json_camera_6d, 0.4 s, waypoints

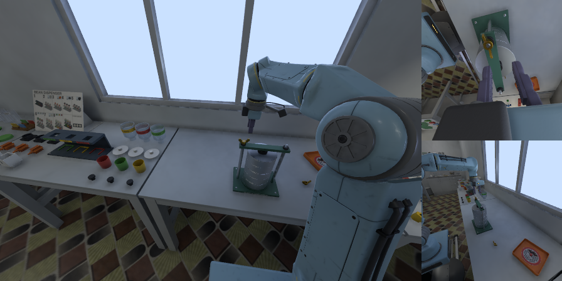R 154 -45 553, -1 80 60, 14 -59 79, 30. Camera 601, 0 -80 -60
{"arm": {"position": [0.154, -0.045, 0.553], "rotation": [-0.990, -0.090, 0.107, 0.139, -0.593, 0.793], "gripper": 0.030}}

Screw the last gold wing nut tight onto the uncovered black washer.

{"arm": {"position": [0.298, -0.018, 0.586], "rotation": [-0.990, -0.091, 0.107, 0.140, -0.591, 0.794], "gripper": 0.030}}
